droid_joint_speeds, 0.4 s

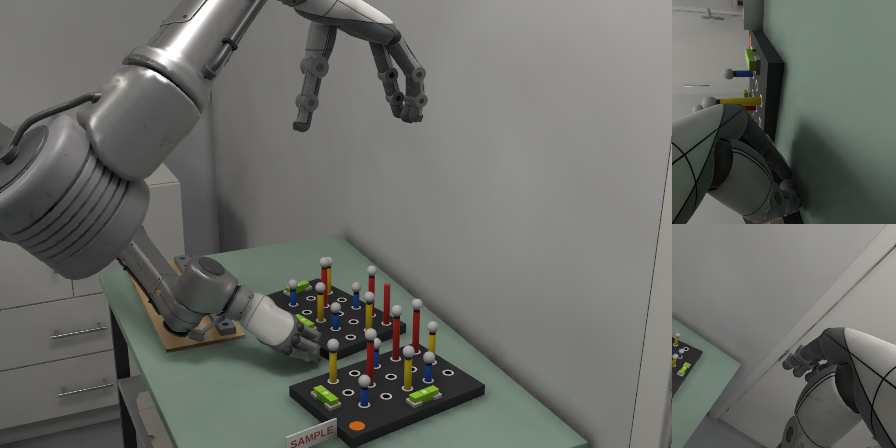R joints 65 91 -20 93 -91 96 -159, 538 -427 564, 0 0 -100, 100 0 0, 104, tips 9 -10 133, 25 112 135, 7 113 135, -11 113 131. L joints 44 32 -82 91 -17 -41 24, 661 22 13, 74 20 -64, -27 96 0, 4, tips 16 -35 134, 17 -64 136, 7 -47 80, -11 -44 71. Torso joints 832. Base. Camera 148 -1282 792, 37 86 -36, 92 -40 0

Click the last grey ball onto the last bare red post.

[-0.01, 0.01, 0.00, 0.01, 0.00, -0.01, 0.00, 0.00, 0.000, 0.000, 0.000, 0.000, 0.000, 0.000, 0.000, 0.000, 0.000, 0.000, 0.000, 0.000, 0.08, 0.06, -0.04, 0.11, 0.12, -0.06, 0.02, 1.00, 0.002, -0.024, -0.007, 0.002, 0.021, -0.008, 0.000, 0.000, -0.012, 0.000, 0.000, -0.011, 0.003, 0.000, 0.000, 0.000]
